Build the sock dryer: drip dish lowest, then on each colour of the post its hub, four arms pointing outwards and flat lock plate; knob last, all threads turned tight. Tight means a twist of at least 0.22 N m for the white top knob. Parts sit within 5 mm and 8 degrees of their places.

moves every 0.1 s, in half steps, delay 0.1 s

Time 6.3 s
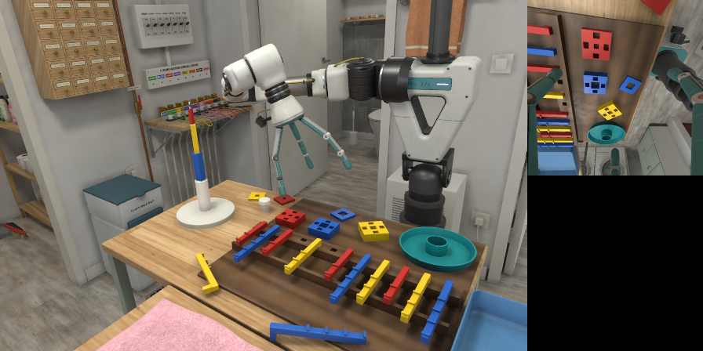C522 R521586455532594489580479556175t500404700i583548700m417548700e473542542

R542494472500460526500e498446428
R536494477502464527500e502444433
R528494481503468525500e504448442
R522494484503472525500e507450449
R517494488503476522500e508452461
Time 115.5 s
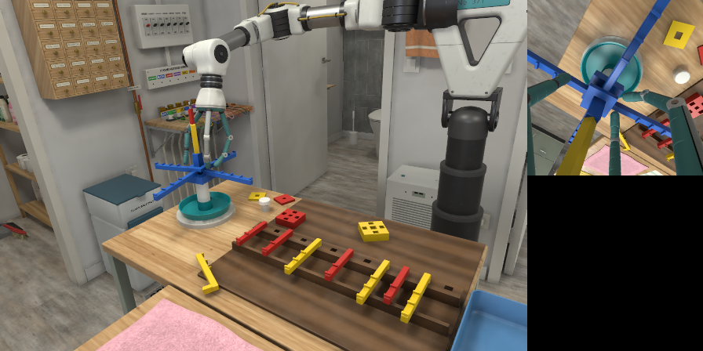C522 R450582480488596474588498453069t500418699i518510699m482510700e508494571

R524460534
R538466558
R551474571500498500500
R562478564
R576486529501494498500
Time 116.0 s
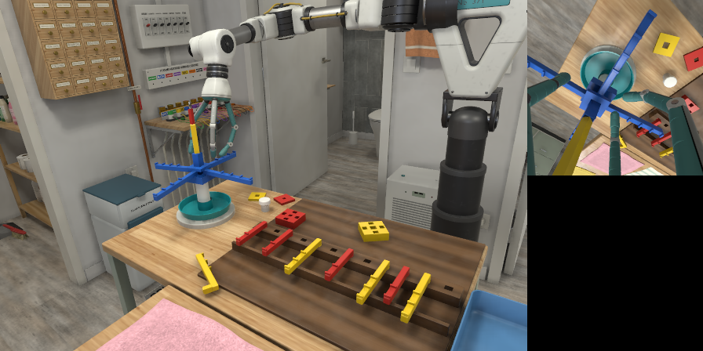C522 R455576488488596474588498453070t500417699i518510699m482510700e514494579

R591492488501490498500
R611496450504486498500
R627498429504484498500
R637504419504482498500
R640510419504480498500
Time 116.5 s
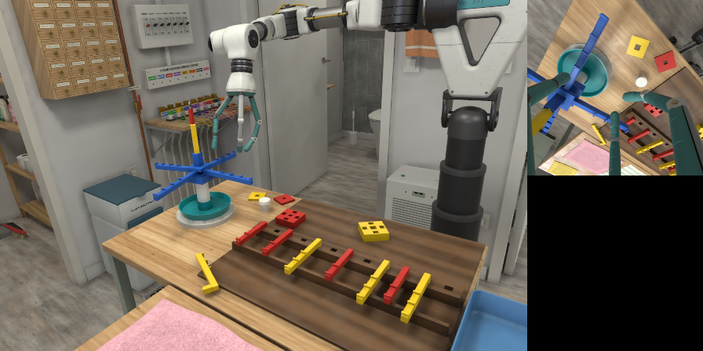C522 R477575484491596475592499460070t500417699i518510699m482510700e517494583

R640520419504480498500
R637530419503480500500
R636542421503480500500
R633550424503482500500
R632556426504482498500
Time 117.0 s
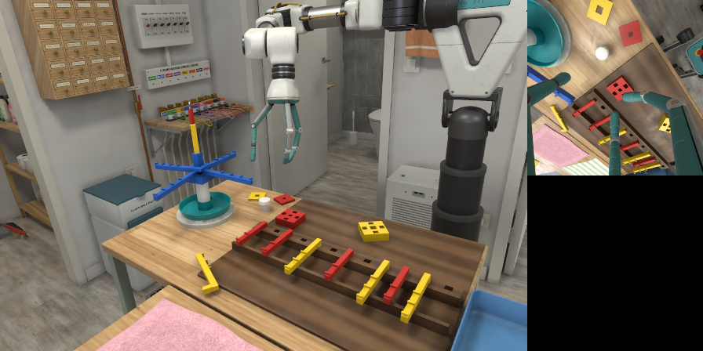C522 R504580468494597476596500473070t500417699i518510699m482510700e510494573

R631560424504482498500
R631560424503480500500e450482354
R631560424503480500500e455472337
R628558425503482500500
R626560426503482500500
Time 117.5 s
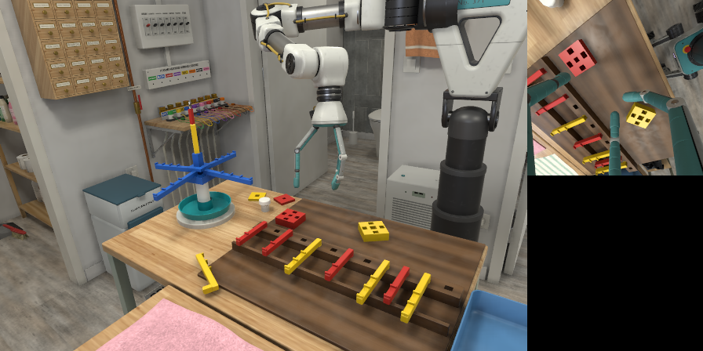C522 R534594451497598479599500488070t500417699i518510699m482510700e497493535

R621556430503484500500
R612550438503484500500e508536357
R590538451502488501500e515528384
R563528465500490500500
R536514483
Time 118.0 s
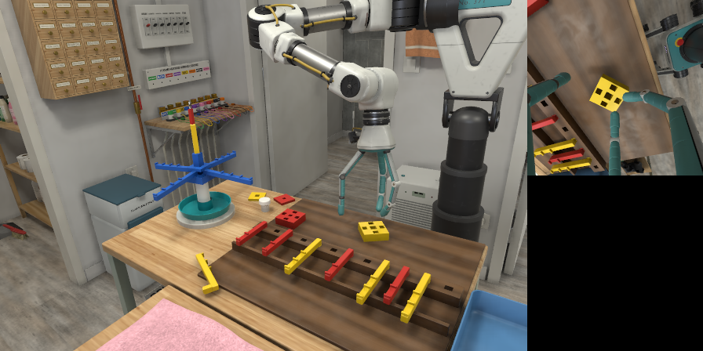C522 R556605438499598481600500498070t500417699i518510699m482510700e498498508

hold
R506498499500500500500
hold
hold
R501516498t500503500i498499500m503499500
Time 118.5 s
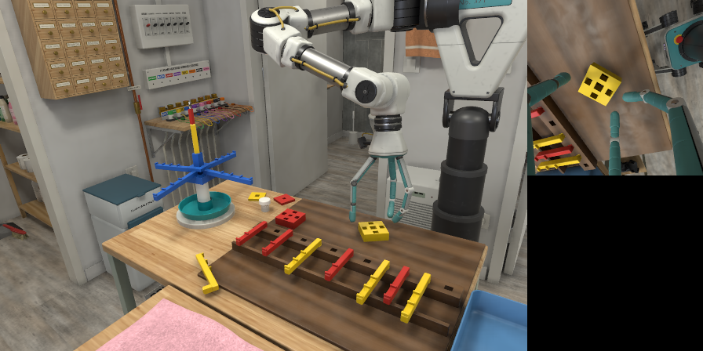C522 R560607436500598481600500500070t500417699i518510699m482510700e499500502

R501532498t500506500i496498500m505498500
R501544498m505498500
R503542500t500506500i496498500m505497500
R503528500t500506500i496498500m504497500
Rt500506500i496498500m504497500
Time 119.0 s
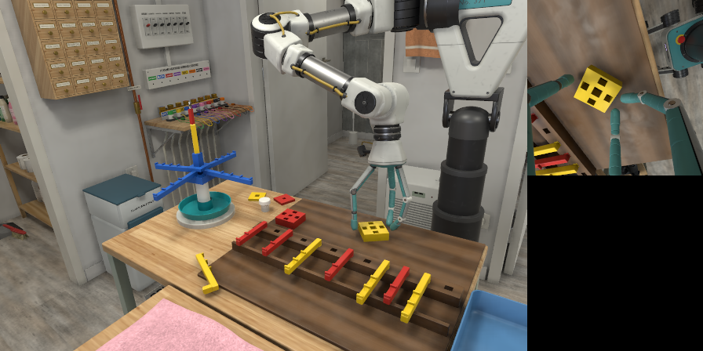C522 R560614435500598481600500500057t500424699i513508699m488507700e500505501

Rt500506500i496498500m505497500
Rt500506500i496498500m505497500
Rt500506500i496498500m505497500
Rt500506500i496498500m505497500
Rt500506500i496498500
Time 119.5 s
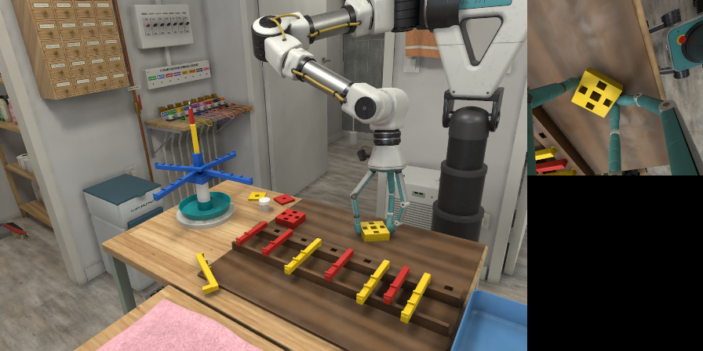C522 R560615435500598481600500500042t500433699i508505699m495503700e500505501

Rt500500501i496497500
Rt500502501i499499500m503498499
Rt500513501i487492494m515491493
Rt500526498i475486486m527484485
Rt500533497i467481480m535479478
hold
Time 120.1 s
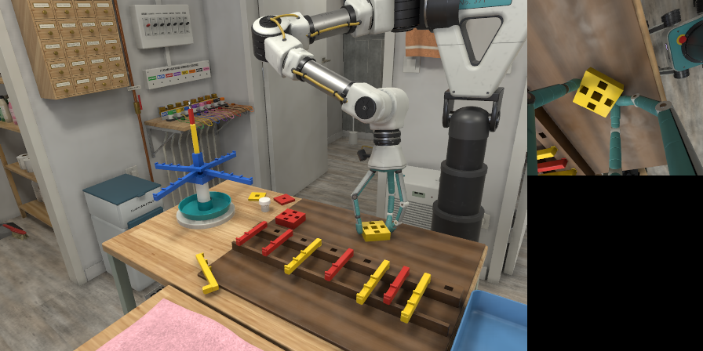C522 R560615435500598481600500500036t500437700i505503699m497503700e500505501

Rt500532498i467480481m535478479
hold
R502496501
R502480501
R496460502e492470517
R478438508499508502500
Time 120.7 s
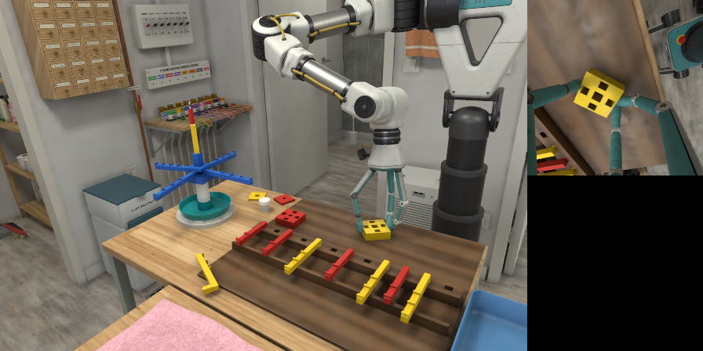C522 R560613435500598481600500500035t500438699i505503699m498503700e499504502

R452428516500516500500
R421416527500526500500
R399410535500532500500e484450627
R385402539500536500500e492450636
R382400540500538500500e502456634
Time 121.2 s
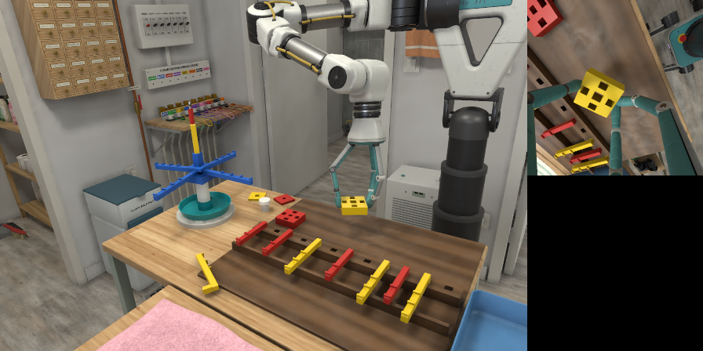C522 R543596441496598481598500482035t500438699i505503699m498503700e496493522

R381400539500538500500e510462627
R382402540500538500500
R382402540502538501500
R381400539502538501500
R381400539502538501500
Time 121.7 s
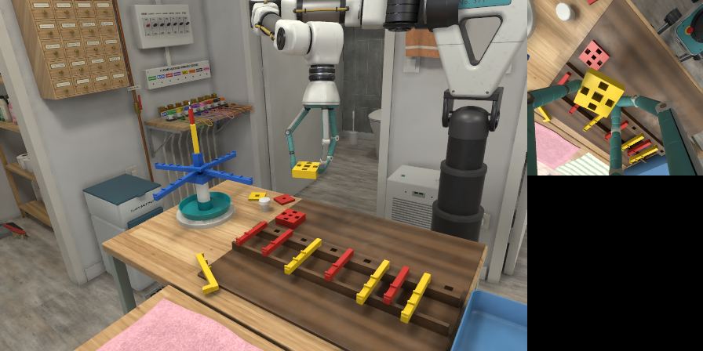C522 R516575449492598483590500456035t500438699i505503699m498503700e499487546

R381400539500540500500
R381402539500540500500
R381400539500538503500
R381400539500538503500
R381400539502538501500
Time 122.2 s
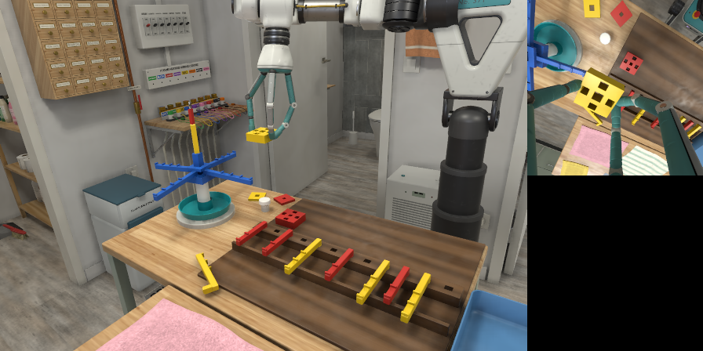C522 R492556457488598485575499434035t500438699i505503699m498503700e502486556

R381400539502538501500e505480509
R381400539502538501500e503474500
R381400539500538503500
R384402538500538503500
R389410538500538503500
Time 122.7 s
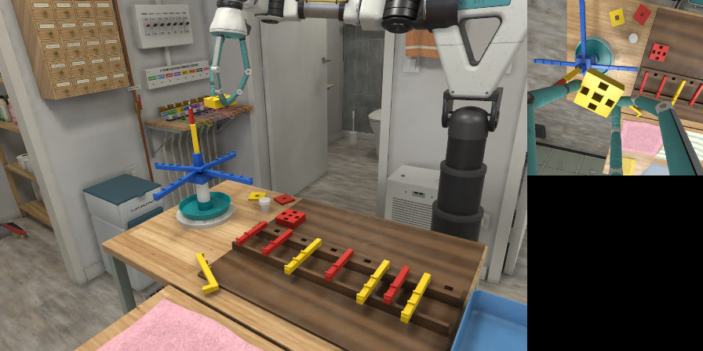C522 R462533466484598490551499414035t500438699i505503699m498503700e503480556

R401426532502536501500
R421464527502534501500
R442502518500532503500
R467534512500528503500
R486542504500520503500
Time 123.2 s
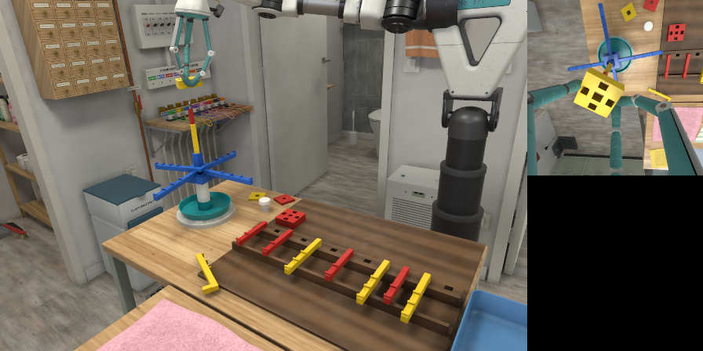C522 R446526472482598494530500405035t500438699i505503699m498503700e502477551

R499532502
R503514500499504502500
hold
hold
hold
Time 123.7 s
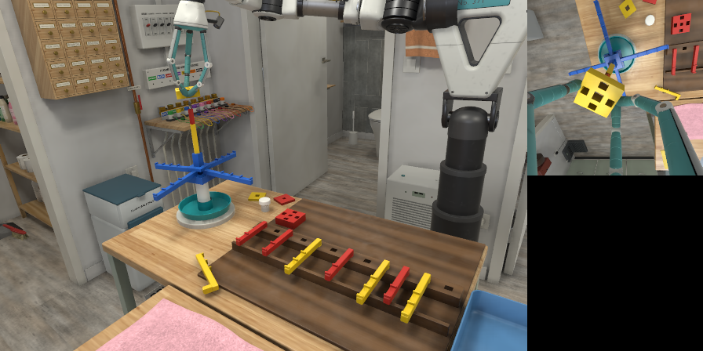C522 R444531472481598495524500403035t500438699i505503699m498503700e502479552

R506506499
R506516499500502503500
R504528501
R504534501
R504538501
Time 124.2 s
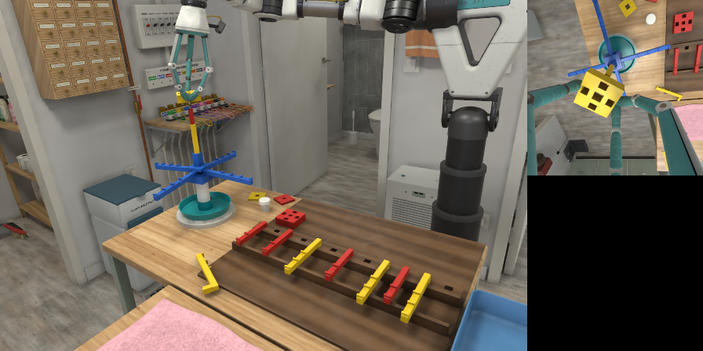C522 R444535472480598495523500403035t500438699i505503699m498503700e502480552

R504544501
R503552500
R504560501e501510506
R504556501e501510506
R504546501
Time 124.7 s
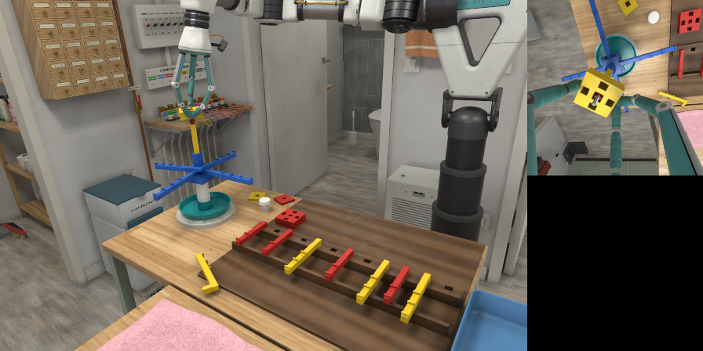C522 R444548472480598495523500403035t500438699i505503699m498503700e502483554

R504544501
R504552501
R503560500
R504566501
R504564501
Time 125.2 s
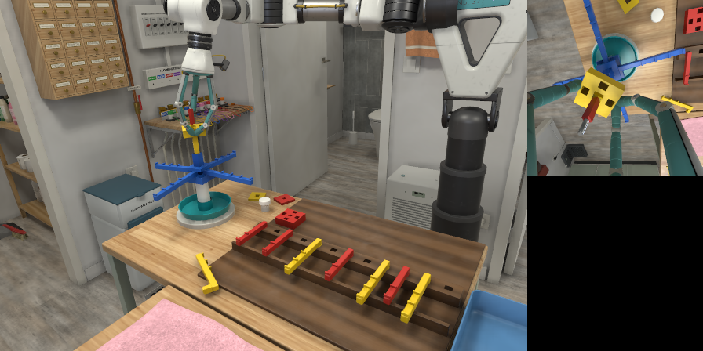C522 R444558472480598495523500403035t500438699i505503699m498503700e502485554

R504558501
R504544501
R503532500
R503516500
hold
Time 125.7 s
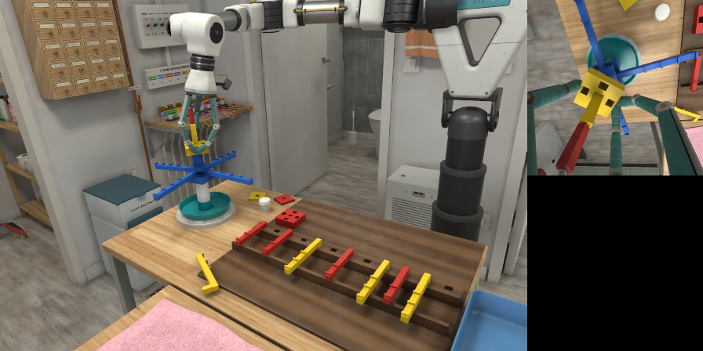C522 R444570472480598495523500403035t500438699i505503699m498503700e501488554

hold
Rt500524498i474485486m526483485
Rt500508500i491495496m509494496
R504496501t500499500i501500500m499500500
Rt500499500i501500500m499501500
Rt500499500i501500500m499501500
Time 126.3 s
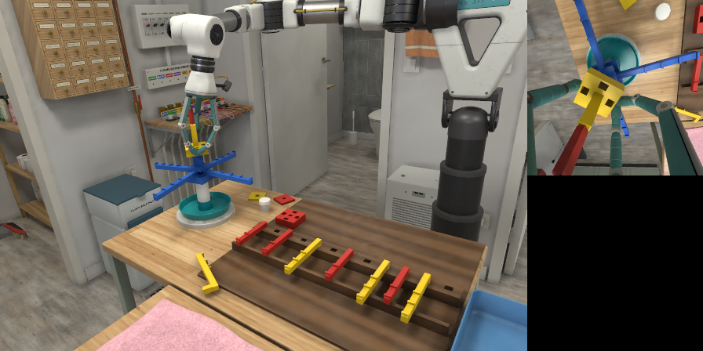C522 R444570472480598495523500403037t500437699i506504699m497504700e501488554

R504494501t500498500i502500499m499500499
R504482501t500495500i506503499m495502499
R509468502t500490501i517509500m485507500
R526462505t500486500i526514500m475512499
R547464511t500485500i529517500m470516500
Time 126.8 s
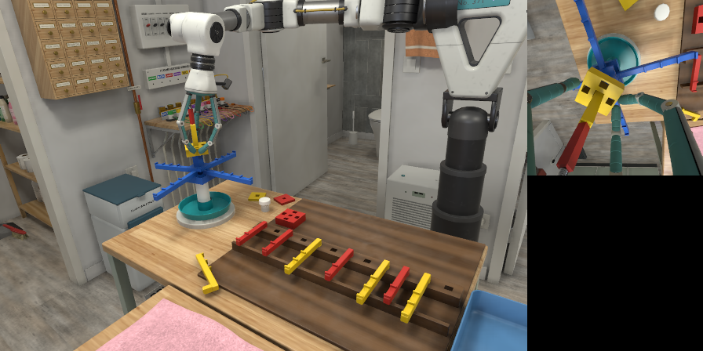C522 R445567472480598495523500403060t500428699i518510699m486509700e502488555

R570470517t500484500i530517500m470517500
R582476521t500484500i527516500m470517500
R576482519t500489500i522513500m474515500
R557486514i514508500m483510499
R534492509
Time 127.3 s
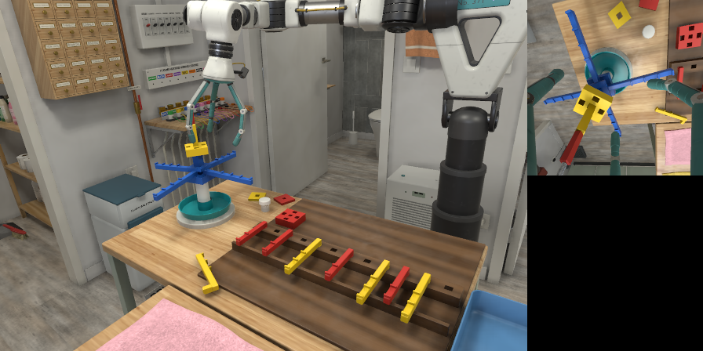C522 R457562475479598495523500403138t500405699i558533700m444533700e505488562

R518496504
R507498501m499500500
hold
Rt500502500
Rt500503500
Rt500504500
Rt500504500
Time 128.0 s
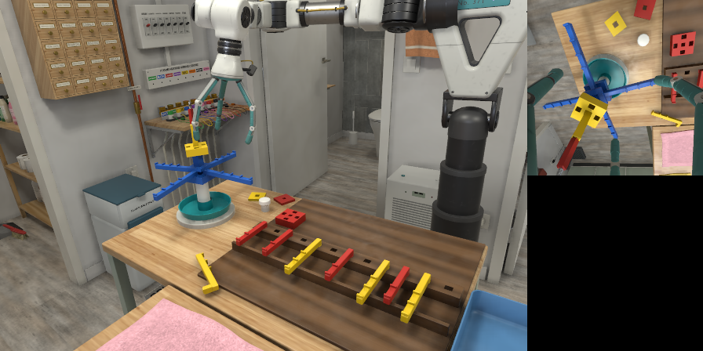C522 R461562477480598495523500403148t500407699i564537700m436537699e505489564

Rt500504500
Rt500504500
R504496501t500504500
Rt500504500e502502501
Rt500504500e502510501
R503496500t500504500e502518501
R503494500t500504500e500526500
Rt500504500e500532500
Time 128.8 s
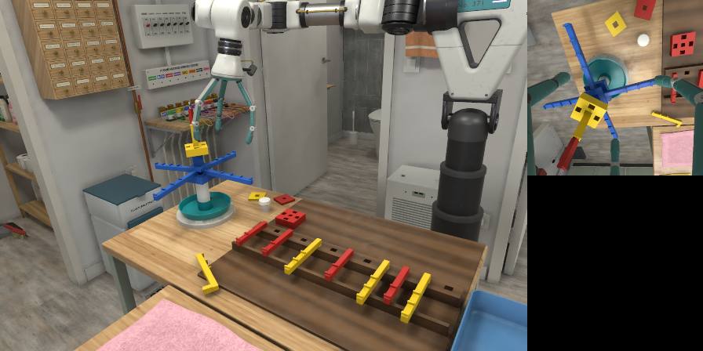C522 R461562477480598495523500403141t500417700i564537700m436537699e505491564

Rt500504500e500536500
Rt500504500e500540500
Rt500504500e498542499
Rt500504500e498542499
Re498540499
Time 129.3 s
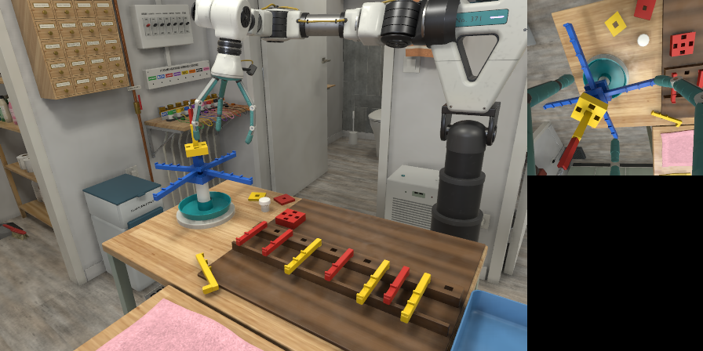C522 R461561477480598495523500403137t500424700i564537700m436537699e505499564

Rt500501500e500536497
Re498540496
Re497544495
Re497544495
Re497540495
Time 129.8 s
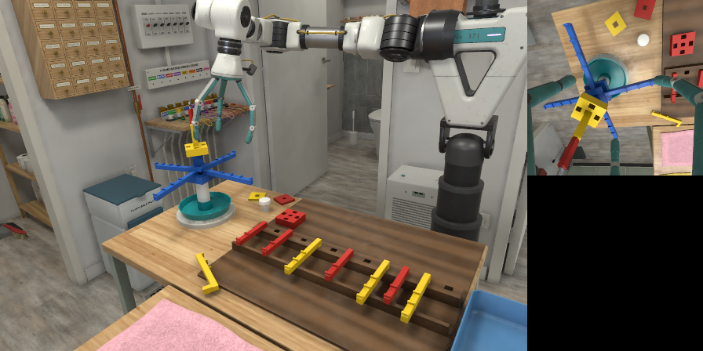C522 R461561477480598495523500403136t500426699i564537700m436537699e505505563

Re497536495
Re498534496
R503498500e497538495
Re496538492
hold
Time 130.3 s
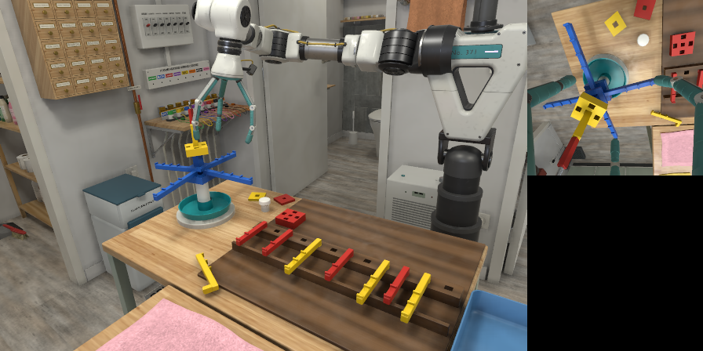C522 R461561477480598495523500403136t500426699i564537700m436537699e504515561

R504498501e497522495
hold
hold
hold
R503498500
